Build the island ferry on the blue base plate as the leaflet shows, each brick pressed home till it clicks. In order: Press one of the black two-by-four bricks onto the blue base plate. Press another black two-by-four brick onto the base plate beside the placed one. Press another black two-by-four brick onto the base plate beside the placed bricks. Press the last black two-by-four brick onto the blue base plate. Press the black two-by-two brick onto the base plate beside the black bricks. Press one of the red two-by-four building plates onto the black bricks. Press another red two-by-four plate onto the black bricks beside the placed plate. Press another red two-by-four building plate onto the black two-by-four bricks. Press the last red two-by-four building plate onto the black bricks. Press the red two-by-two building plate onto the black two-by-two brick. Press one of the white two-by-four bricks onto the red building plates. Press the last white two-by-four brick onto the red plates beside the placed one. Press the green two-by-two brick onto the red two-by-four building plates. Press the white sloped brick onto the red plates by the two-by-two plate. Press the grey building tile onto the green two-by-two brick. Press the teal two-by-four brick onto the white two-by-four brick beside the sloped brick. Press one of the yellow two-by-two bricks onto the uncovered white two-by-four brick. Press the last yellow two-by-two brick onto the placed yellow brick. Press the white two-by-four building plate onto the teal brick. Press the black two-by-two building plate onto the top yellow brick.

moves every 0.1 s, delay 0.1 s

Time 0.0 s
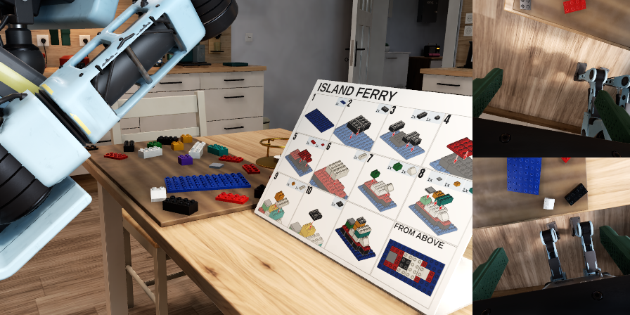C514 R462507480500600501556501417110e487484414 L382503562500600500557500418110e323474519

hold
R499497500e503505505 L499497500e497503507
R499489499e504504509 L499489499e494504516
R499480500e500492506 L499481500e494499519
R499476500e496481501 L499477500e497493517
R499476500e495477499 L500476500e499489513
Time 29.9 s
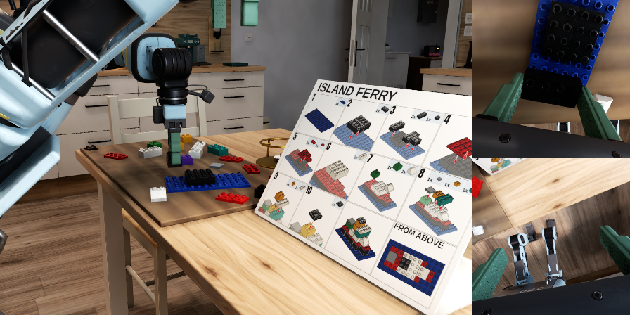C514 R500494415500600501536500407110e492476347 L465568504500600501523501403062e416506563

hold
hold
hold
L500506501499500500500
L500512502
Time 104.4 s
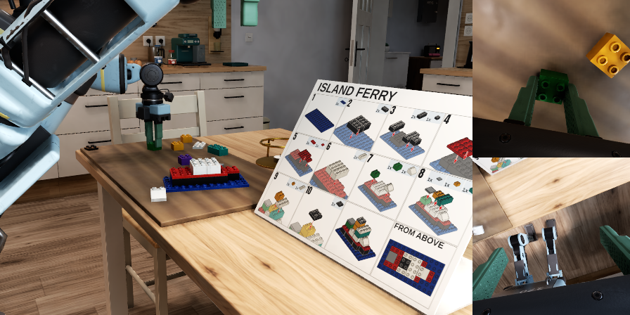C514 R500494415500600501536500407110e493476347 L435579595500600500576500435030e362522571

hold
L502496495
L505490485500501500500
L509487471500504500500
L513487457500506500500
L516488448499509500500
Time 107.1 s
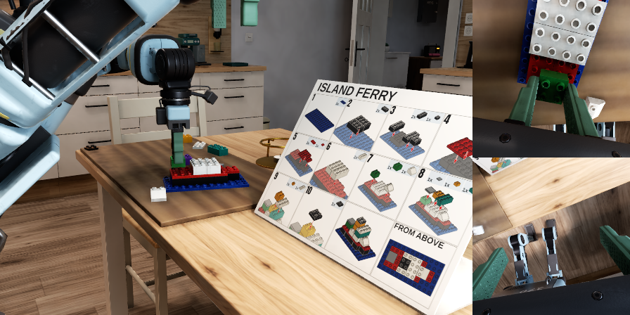C514 R500494415500600501536500407110e493476347 L466568504500600500524500403030e416508564

L500507501
L500505501
L500503500
hold
hold
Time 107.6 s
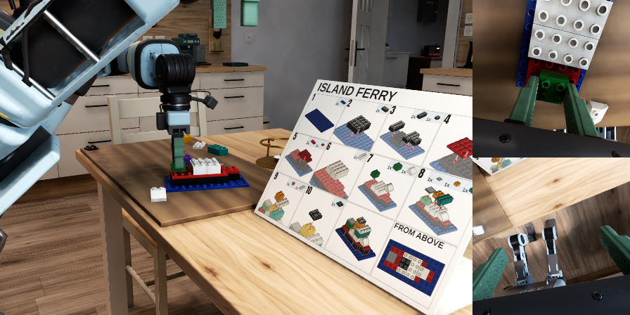C514 R500494415500600501536500407110e493476347 L466570505500600500524500403030e417509564

L498501500500499500500
L496501499
L497505500
L498508500
L499512501
L499514501
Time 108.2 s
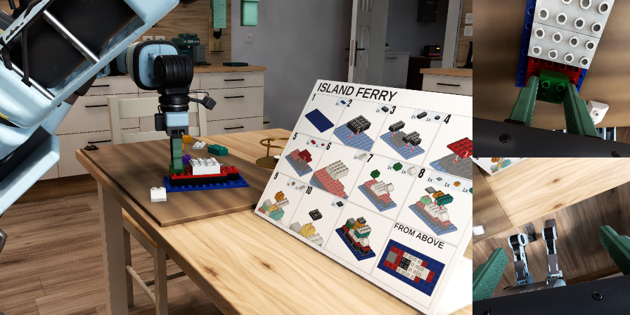C514 R500494415500600501536500407110e493476347 L465571504501600500524500403030e416510564

hold
hold
hold
L499507501
L499502500500500501514
L499501500
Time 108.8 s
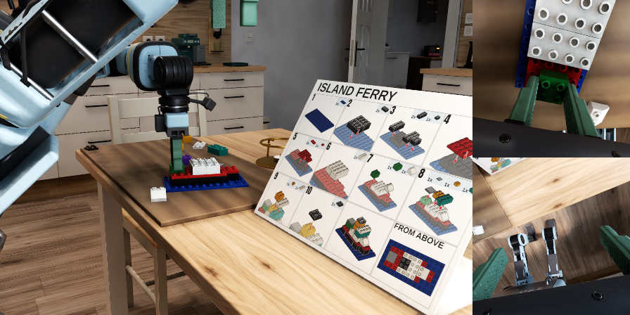C514 R500494415500600501536500407110e493476347 L465571504501600500524500403030e416510564

hold
L500499500
L500498500
L500491500
L500484499500502500500
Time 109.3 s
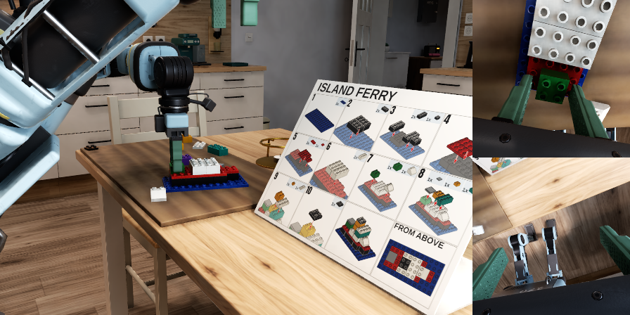C514 R500494415500600501536500407110e493476347 L465571504500600500524500403044e416510564

L499482496500509500500e500488498
L498487491500518500500
L496493484500528500500
L494499479500535500500
L493501476500539500500
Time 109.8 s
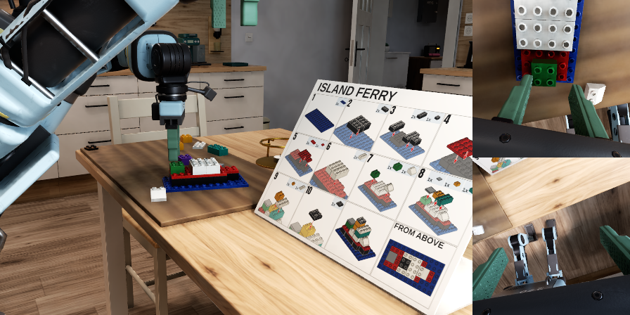C514 R500494415500600501536500407110e493476347 L464564499500600500492500400044e420507562

L493503476500539500500e517499489
L494504477500539500500e517500489
L494505477500539500500e517501489
L494507477500540500500
L494509479500539500500
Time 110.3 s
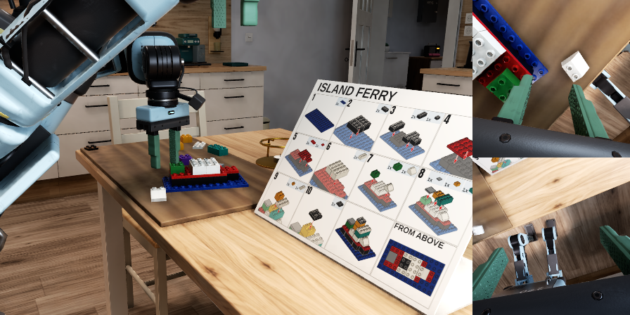C514 R500494415500600501536500407110e493476347 L461566487500600500428500431044e429508556

L496512485500534500500
L498513491499528500500
L499512496499520500500
L499509499500513500500e502502498
hold
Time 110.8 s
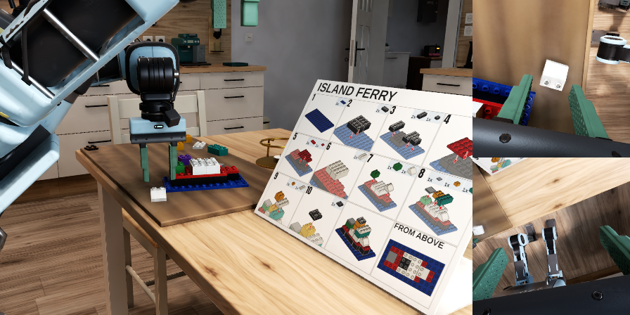C514 R500494415500600501536500407110e493476347 L459572481500600499403500476044e433512554

L500501500500502500500
hold
hold
L499505499500499500500
L498510499
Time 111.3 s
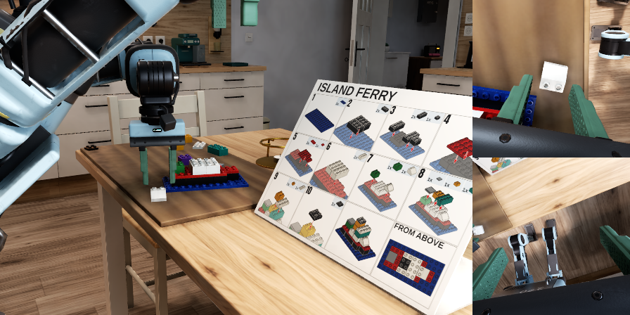C514 R500494415500600501536500407110e493476347 L459573481500600500402500480044e434512554

L498515499
L499516500
L500510500
L500503500
hold
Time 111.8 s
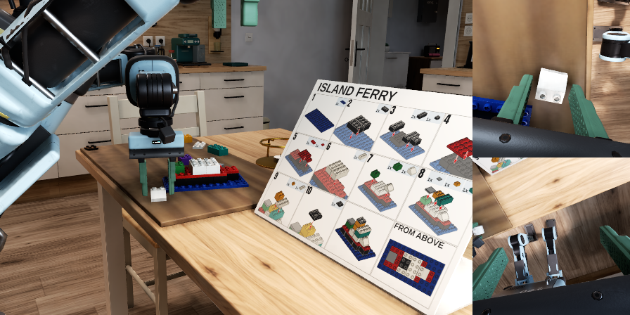C514 R500494415500600501536500407110e493476347 L459579480500600500402500479044e434516554

hold
L500500500501499500475
hold
L500500500500500500500
hold
L500495500500499500500
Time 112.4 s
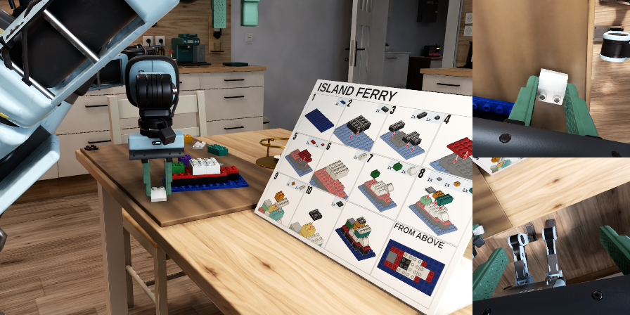C514 R500494415500600501536500407110e493476347 L459579480500600500402500479030e434516554

L500486500500496500500
L503477502500489500500
L508469506500481500500
L515469512500474500500e491481505
L523474519500468500500e489483505
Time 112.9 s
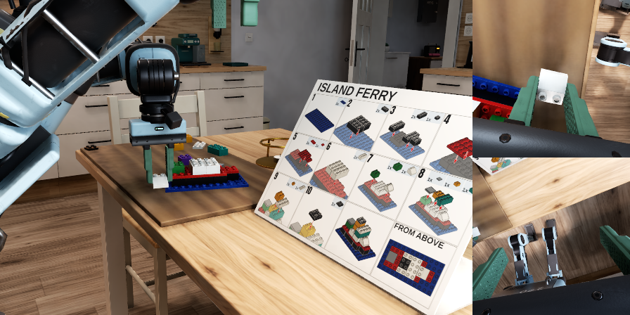C514 R500494415500600501536500407110e493476347 L461568482500600500409501459030e432509555

L529482525500464500500e489491507
L532488528500463500500e490495507
L534491528500464500500e493496505
L534493528500464500500e497498502
L534495529501464499500e499497500
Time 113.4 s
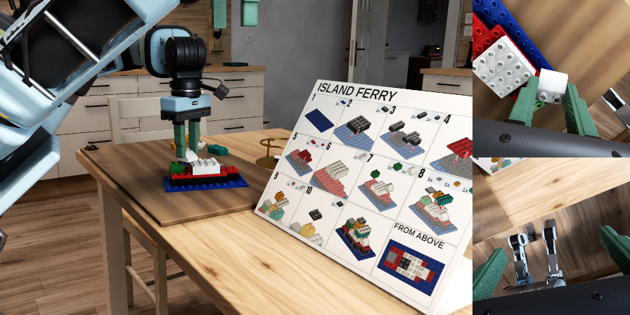C514 R500494415500600501536500407110e493476347 L477560496500600500454500411030e428505557

L533498529501464499500e503498497
L531501526500466500500e503501498
L526505522500470500500e505503497
L518509515501477499500e504504498
L509510507501485499500e503505499
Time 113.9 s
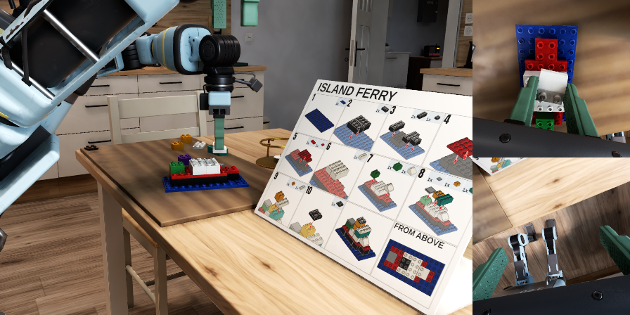C514 R500494415500600501536500407110e493476347 L492561510500600500514500401030e430506556

L503509502500492500500e501503500
hold
hold
hold
L500500500
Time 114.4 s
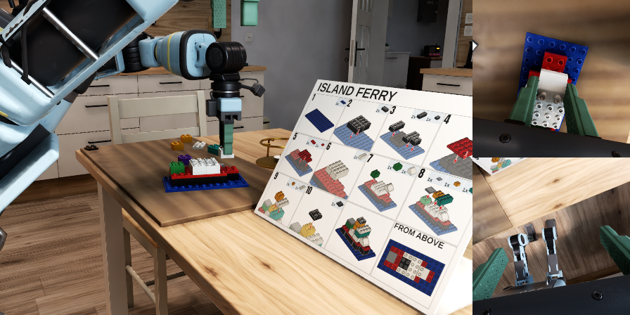C514 R500494415500600501536500407110e493476347 L494564511500600501524501403030e430507556

L500504500
L500511500
L499515500499500499500
L498514500
L497511499500500500500
L498507499
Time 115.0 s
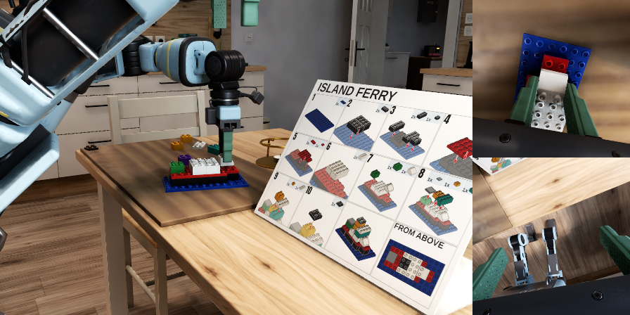C514 R500494415500600501536500407110e493476347 L493569511501600500524500403030e430510557

L500504500
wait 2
L500503500
hold
L500502500
hold
L499501500
L497501500
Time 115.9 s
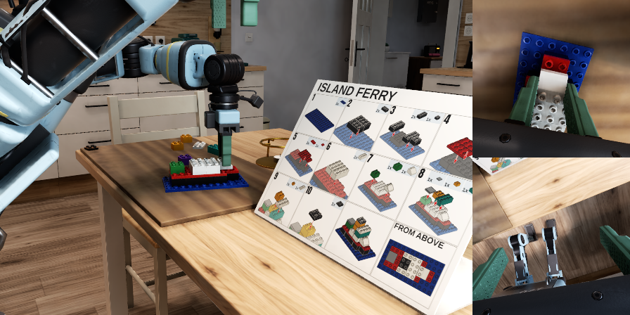C514 R500494415500600501536500407110e493476347 L493570511500600500524500403030e430510557

L496503500
L498507500
L499511501
L499514501
L498514501
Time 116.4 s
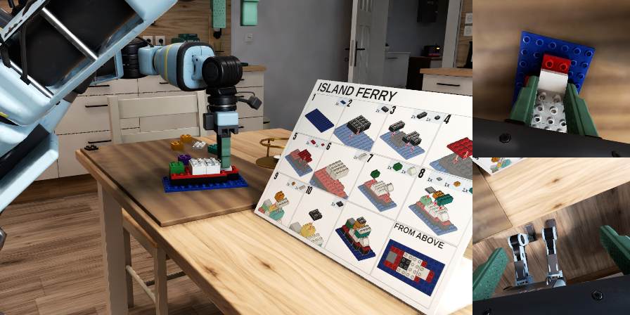C514 R500494414501600501536500407110e493476347 L492571511501600500524500403030e429511557

hold
hold
L498516501
L498518502500500502500
hold
L498518502
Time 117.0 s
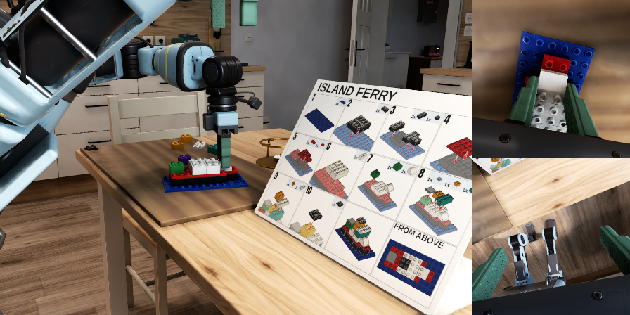C514 R499494414501600501536501407110e493476347 L492571511501600500524500403030e429511557

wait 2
L498511501
L498505500500500502514
L498503500e501497499
L499503500
hold
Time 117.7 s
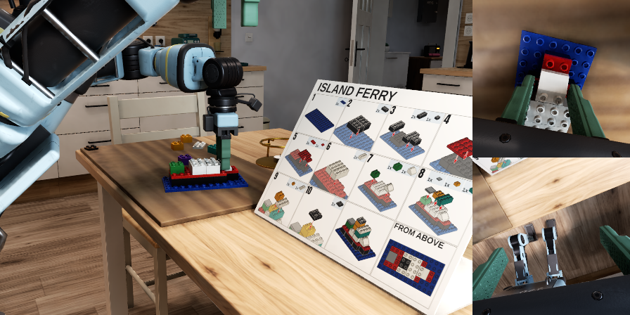C514 R500494415500600500536500407110e493476348 L492573511500600500524500403044e429511557

L500496500
L500487502500502500500
L499477507500505500500
L497477524500511500500
L494485543500517500500
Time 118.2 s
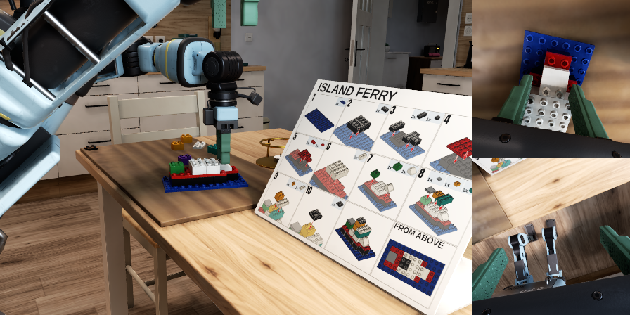C514 R500494415500600501536500407110e493476347 L492566513500600500519500402044e426508558

L492497556500522500500e470503519
L492508558500525500500e471506518
L493514551500524499500e475509514
L495517539500521499500
L497517524501515500500
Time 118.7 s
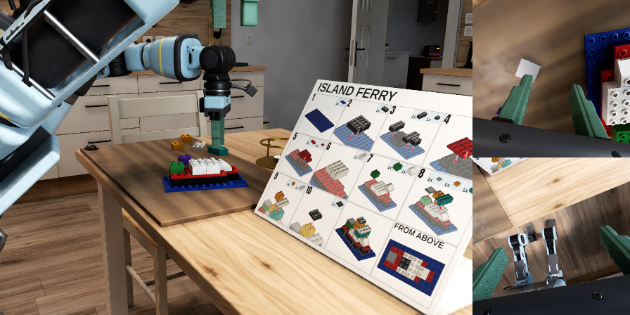C514 R500494415500600501536500407110e493476347 L487567541501600499478500402044e412512566

L498517511501509500500
L500510503501504500500
hold
hold
L500500500
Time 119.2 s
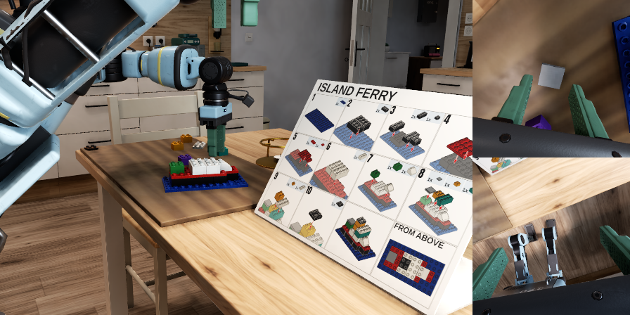C514 R500494415500600501536500407110e493476347 L486573545500600500467500406044e412514567

L500502500
L499512500
L499521500
L499520500
L500514500
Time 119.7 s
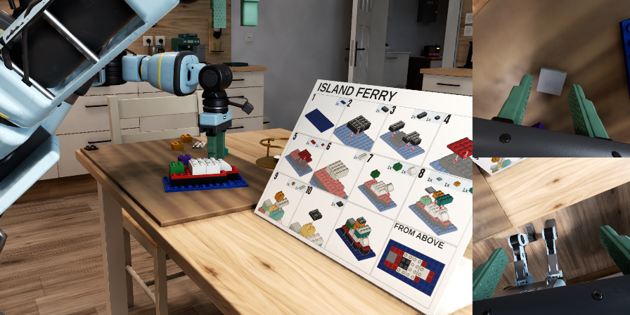C514 R500494415500600501536500407110e493476347 L486579545500600500467500406044e412517567

hold
L500502500
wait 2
L500500500499500500475
hold
L500500500500500500500
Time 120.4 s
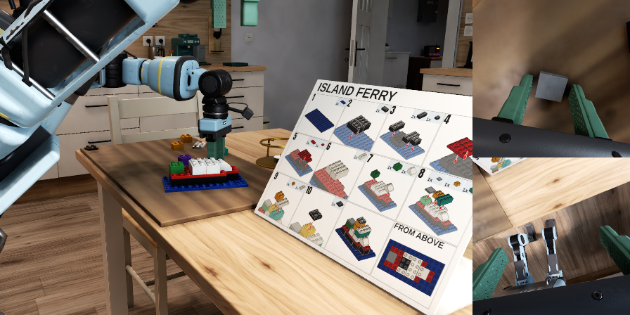C514 R500494415500600501536500407110e493476347 L486581545500600500467500406036e412518567

L500500500
hold
hold
L498495497
L494487490500498500500
L489479479500494500500e495487501
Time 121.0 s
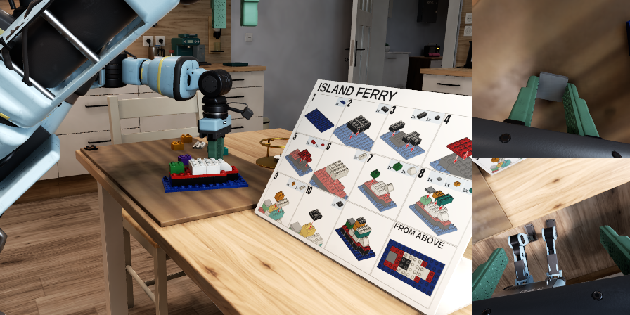C514 R500494415500600501536500407110e493476347 L486580544500600500467500406031e411517567

L482475467500489500500
L477473459500485501500
L475474455500482501500
L474475453499481501500
L473476452499480501500e505482495
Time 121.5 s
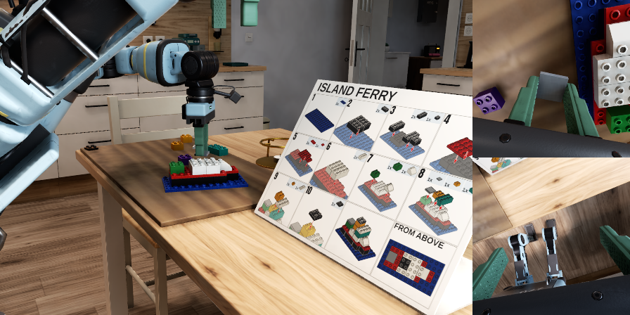C514 R500494415500600501536500407110e493476347 L475566524501600501492501400031e410510567

L475483455499481501500e508484494
L478493461500483501500
L485504472500487501500
L493512486499491500500
L498513496499495500500
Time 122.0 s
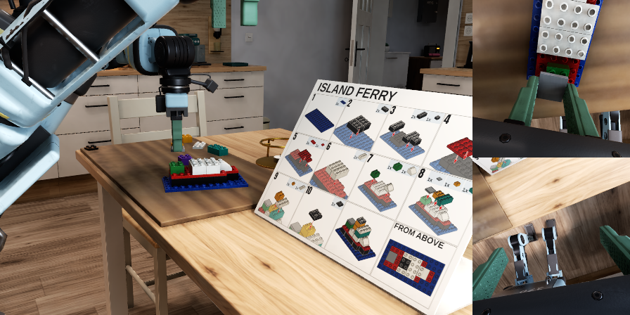C514 R500494415500600501536500407110e493476347 L465562505500600500521500402031e415506564

L500507500
hold
hold
L501503500
L502507500
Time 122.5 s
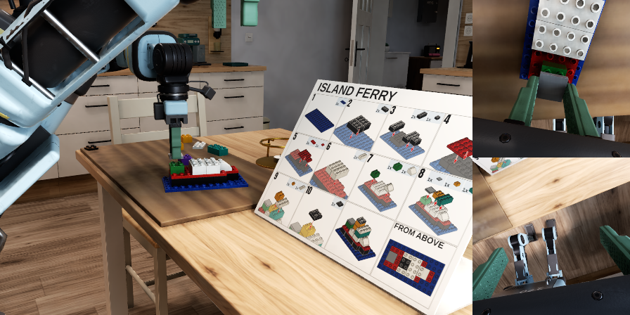C514 R500494415500600501536500407110e493476347 L465565504500600500524500403031e415507564

L502508499
L501506499
L500503500
hold
hold
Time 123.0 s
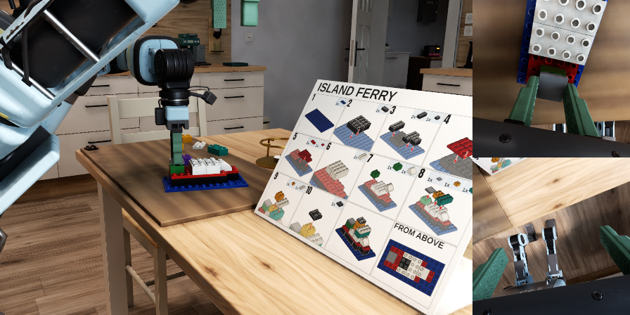C514 R500494415500600501536500407110e493476347 L465567504500600500524500403031e416508564

hold
L501501501500499500500
L500501501
L499501500
L498502500
L498506500
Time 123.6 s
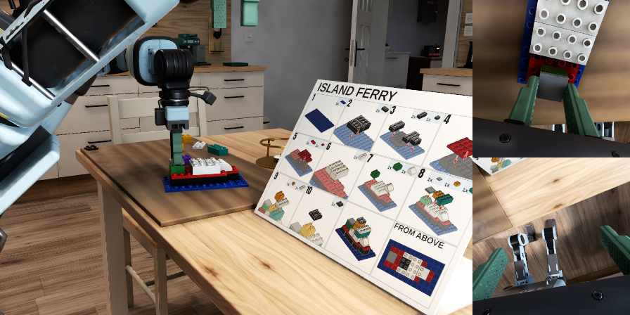C514 R500494415500600501536500407110e493476347 L465567504501600500525499403031e416508564

L498510501
L498513501
L498514502
L498515502
hold
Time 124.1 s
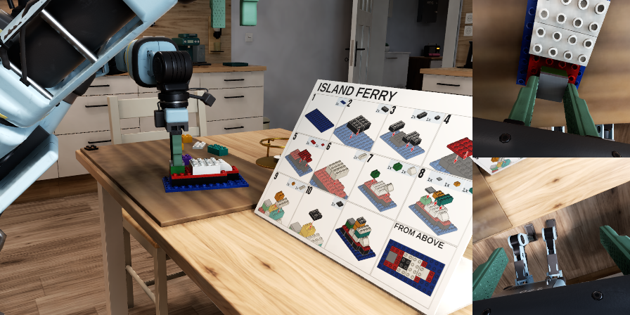C514 R500494414501600501536501407110e493476347 L465569504502600499525499403031e415509565

hold
L498507501
L498502501501500502513e502496498
L498501501
hold
hold
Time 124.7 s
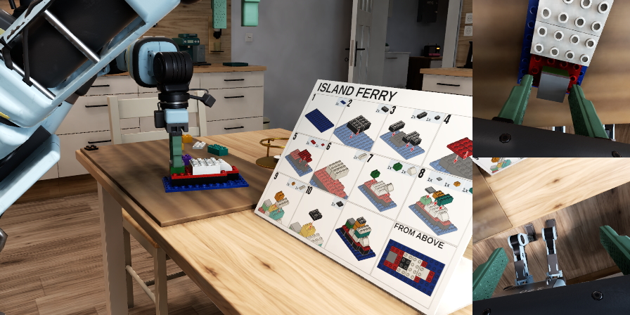C514 R500494415500600501536500407110e493476347 L465569505500600500525500403044e415508564

L500497500
L501487503500499500500
L503476510500498500534
L508478528500497500500
L514486547500495500500
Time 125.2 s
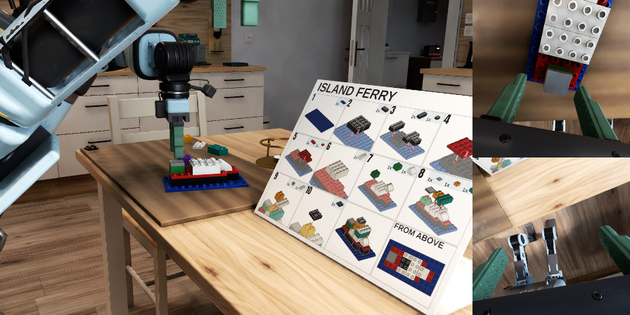C514 R500494415500600501536501407110e493476347 L466561510500600500527500404072e412506566

L517495559500492500500e476504510
L518500562500491500500e480505508
L518503563500491500500e485507506
L518506564500491500500e490506504
L518507564501491499500
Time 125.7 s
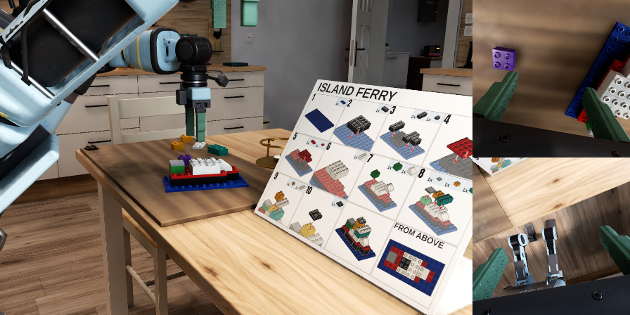C514 R500494415500600501536500407110e493476347 L475561543500600499542499409078e402509569

L519508564501491499500
L519510563500491500500
L518511561501491500500
L516513553501492499500
L513515541501493499500e515504496
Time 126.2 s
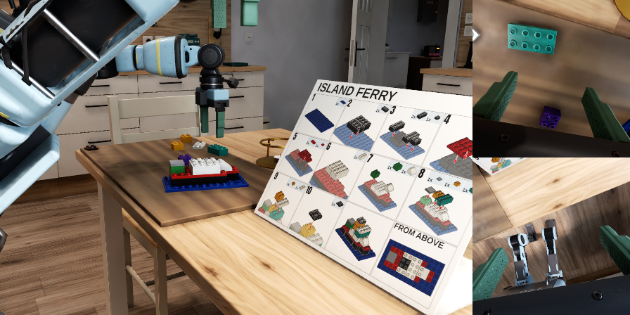C514 R500494415500600501536500407110e493476347 L483566576500600499556499417078e406513569

L508518525501495500500e510502496
L505516512501497500500e506506498
L502510504e502503499
L501505501e501503500
Le500500500
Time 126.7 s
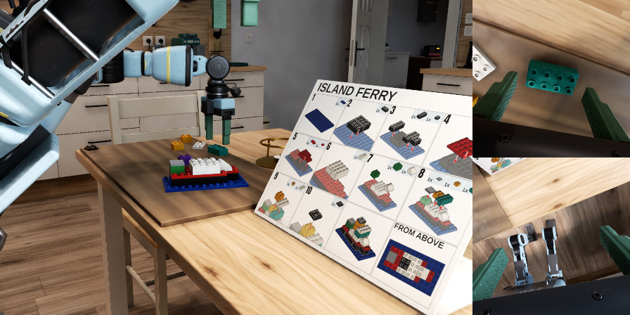C514 R500494415501600501536501407110e493476347 L485572583500600500560500420078e409515568

hold
hold
L500505499
L500510499500500499500
L500514500
